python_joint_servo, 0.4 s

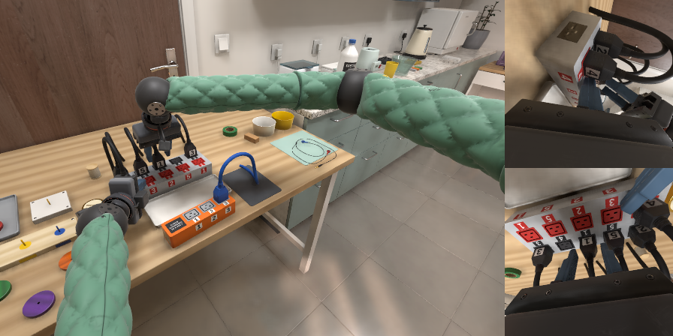R joints 70 73 -70 92 64 -82 67, 802 -689 103, 24 -26 -94, 74 68 0, 43. L joints 69 -19 -82 44 126 -23 -154, 826 -601 63, 11 -95 -28, 3 -28 96, 0. Torso joints 612. Camera 510 -87 511, 2 -81 -59, -100 -6 4
right.servo_j([1.216, 1.270, -1.219, 1.609, 1.126, -1.435, 1.170])
right.gripper.move(0.043)
left.servo_j([1.201, -0.335, -1.437, 0.766, 2.190, -0.408, -2.687])
left.gripper.move(0.000)
torso.move(0.612)

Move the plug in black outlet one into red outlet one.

right.servo_j([1.184, 1.251, -1.226, 1.557, 1.111, -1.383, 1.151])
left.servo_j([1.181, -0.352, -1.430, 0.727, 2.222, -0.415, -2.747])
